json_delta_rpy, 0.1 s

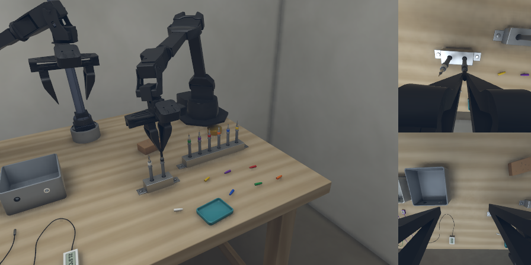R 287 -32 252, -2 -4 -100, -3 100 -4, 66. L 420 142 118, 12 1 -99, -1 100 1, 5. Camera 1043 -71 487, -79 42 -45, 48 88 -3

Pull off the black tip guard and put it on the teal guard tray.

{"left": {"position": {"x": 0.1, "y": -0.1, "z": 6.1}, "rotation": {"roll": 0.0, "pitch": 0.1, "yaw": -0.2}, "grip": 0.01}}
